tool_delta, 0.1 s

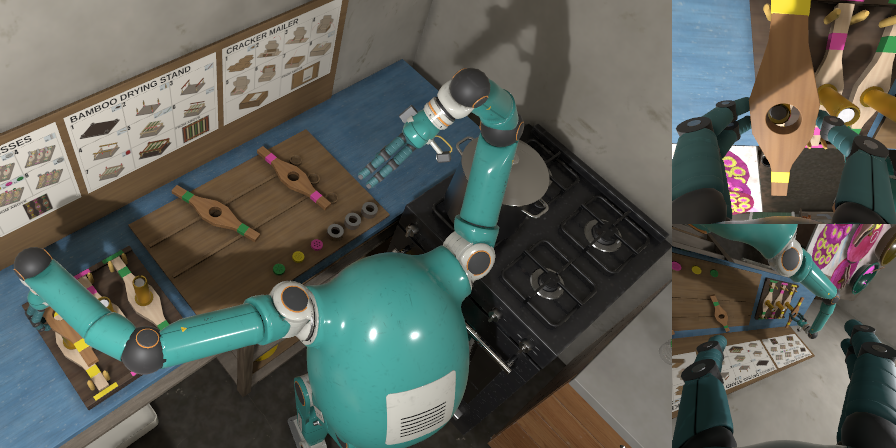R 209 964 776, -62 75 -25, -29 -51 -81, 126, tips 0 -75 146, 12 74 147, -12 74 147. L -461 1434 632, 1 100 0, 77 -1 64, 64, tips 0 41 145, 12 -41 147, -12 -41 147. Base. Camera 1600, 11 83 54, 99 -13 0

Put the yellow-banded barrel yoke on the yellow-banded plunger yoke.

R500500500i500500500m500500500 L499494504501500500485t500481497i500514498m500514498 B500500500
